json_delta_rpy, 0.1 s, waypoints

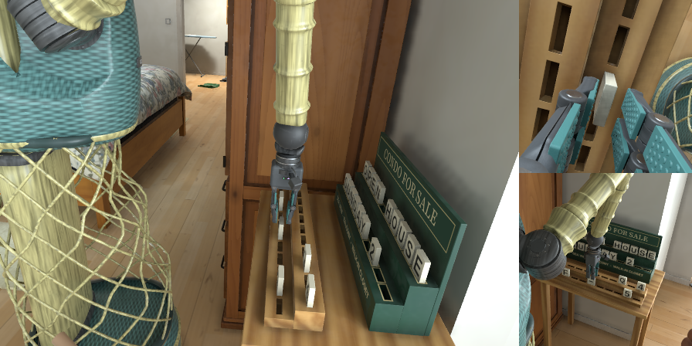R 598 -272 95, -1 0 -100, -98 18 1, 25. Base. Camera 405 -1099 581, 13 91 -40, 99 -12 6

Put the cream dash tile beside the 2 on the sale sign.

{"arm": {"position": {"x": 0.3, "y": -0.4, "z": -14.4}, "rotation": {"roll": 0.1, "pitch": -0.4, "yaw": 0.0}, "grip": 0.19}, "base": {"forward": 0.1, "left": 0.0, "turn_left": 0.0}}
